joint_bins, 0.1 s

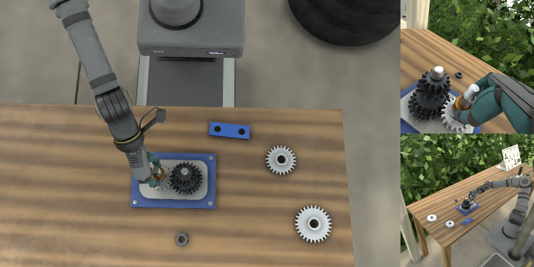R joints 75 53 76 112 -58 24 31, 528 -19 84, 0 34 -94, 100 2 1, 15, tips 12 20 104, 13 58 105, 5 38 52. Torso joints 534. Base. Camera 708 86 1035, -28 -1 -96, -3 100 0

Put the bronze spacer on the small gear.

127 129 126 128 126 127 130 1 128 124 129 128 132 129 128 128 128 128 128 128 128
